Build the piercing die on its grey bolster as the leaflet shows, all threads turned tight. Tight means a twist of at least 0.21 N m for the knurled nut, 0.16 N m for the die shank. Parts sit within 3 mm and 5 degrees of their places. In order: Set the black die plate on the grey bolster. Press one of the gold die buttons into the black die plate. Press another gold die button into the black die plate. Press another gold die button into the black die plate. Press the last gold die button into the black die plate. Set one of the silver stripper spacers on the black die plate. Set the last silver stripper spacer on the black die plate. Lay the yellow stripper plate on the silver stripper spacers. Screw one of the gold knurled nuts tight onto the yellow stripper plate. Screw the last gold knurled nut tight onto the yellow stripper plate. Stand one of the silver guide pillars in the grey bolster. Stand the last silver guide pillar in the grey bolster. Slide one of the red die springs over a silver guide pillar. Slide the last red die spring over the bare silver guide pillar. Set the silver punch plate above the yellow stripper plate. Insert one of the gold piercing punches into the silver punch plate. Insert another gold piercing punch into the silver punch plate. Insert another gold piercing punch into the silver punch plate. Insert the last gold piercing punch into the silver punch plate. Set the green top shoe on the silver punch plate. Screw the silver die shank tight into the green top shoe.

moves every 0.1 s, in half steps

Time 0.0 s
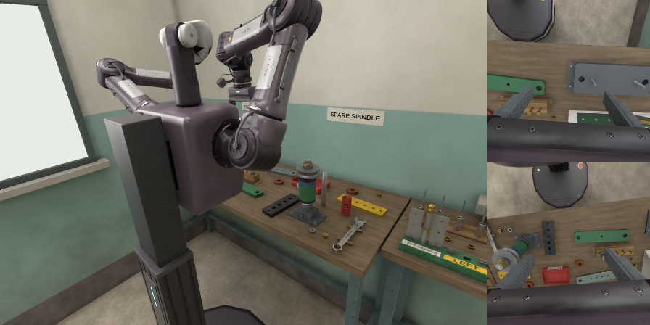C522 R497553476500600500432500573110e527479401 L434586542500600500432500573110e374500498

R499500496 L500498497
R499496496 L500494497
R500486497e498486504 L499484496e501486502
R500472497e500472503 L499472496e500472503
R499460496e500462503 L500460497e503462503
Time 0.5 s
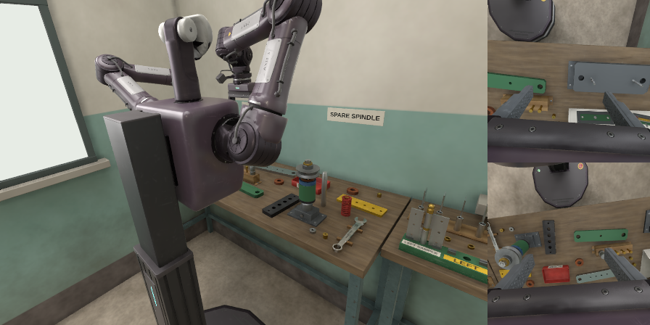C522 R497549476500600500432500573110e527476401 L434581542500600500432500573110e374497498

R499450496e494458499 L500452497e503458500
R500448497e492456499 L500448497e502456499
R500454497e496458501 L499452496e501458502
R500458497e500460503 L499458496e501460502
R500460497e500460503 L500460497e503460503
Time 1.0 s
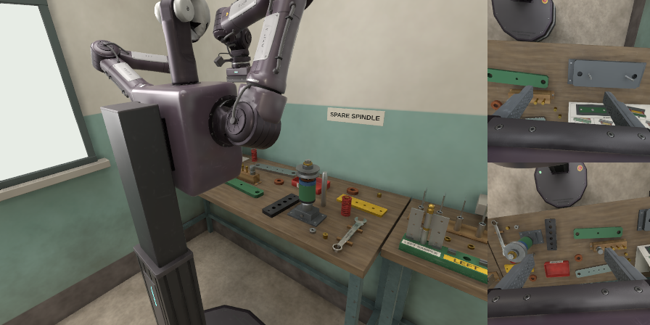C522 R497536476500600500432500573110e526464401 L434569541500600500432500573110e374486497

R500460497e500460503 L500458497e503460503
R499460496e500460503 L500458497e503460503
R499460496e500460503 L500458497e503460503
R501460494e500460503 L499460496e501460504
R501460494e501460504 L499460496e501460504
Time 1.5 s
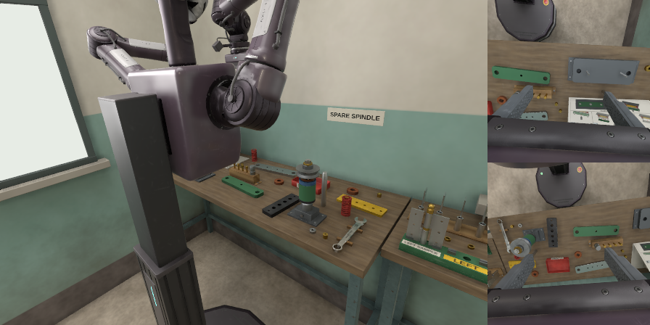C522 R497525475500600500432500573110e526453401 L434558541500600500432500573110e374475497

R500458497e500460503 L500458497e503458503
R500460497e498460504 L500458497e503460503
R500464497e501462504 L500464497e501462504
R499474496e506466508 L499474496e501466507
Re505480506 L499486496
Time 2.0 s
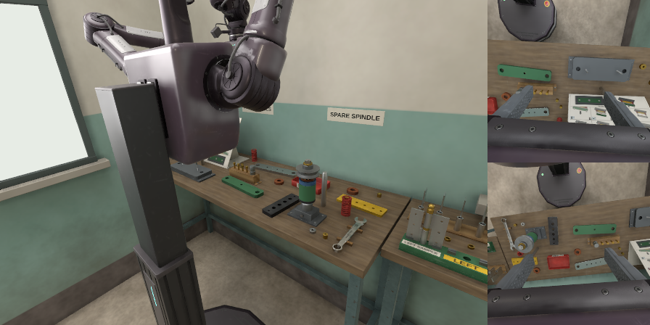C522 R497516476500600500432500573110e527442401 L434549542500600500432500573110e374464498

hold
hold
hold
R499496496
hold
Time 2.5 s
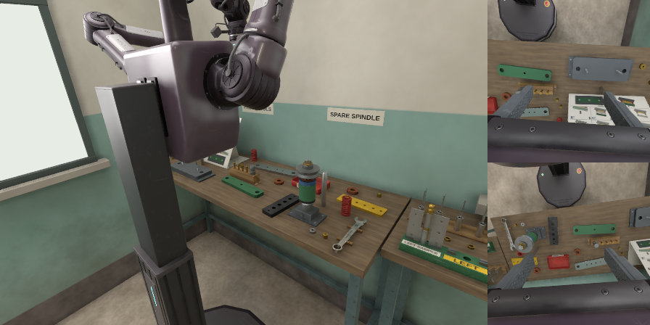C522 R497516476500600500432500573110e527442401 L434549542500600499432500573110e374463498

R508504491500508500500
R518510488500520500500
R529516484500530500500
R534518482500534500500
R536520478500536500500
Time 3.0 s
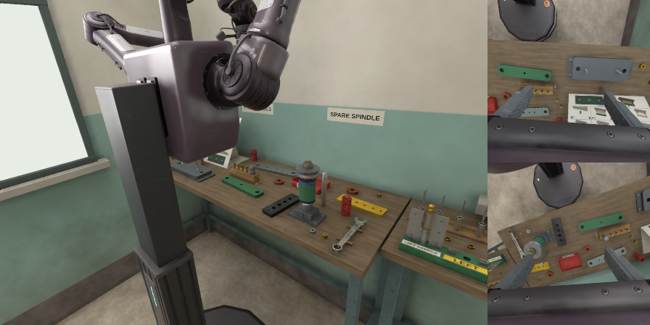C522 R503520473500600500451500587110e533444400 L434549542500600500432500573110e374463498

R536520478502538499500
R535520479502538499500
R533520481500536500500
R535520479500536500500
R535520479500538500500
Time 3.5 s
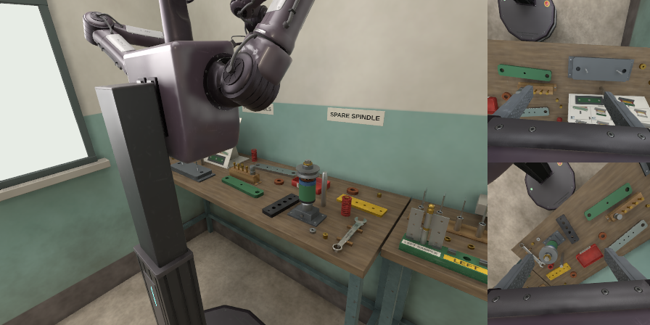C522 R513526468500600500484500599110e542448396 L434549542500600500432500573110e374463498

R535520479500538500500
R535520479500536500500
R535520479500536500500
R535520479500536500500
R536520481500536500500e516512484
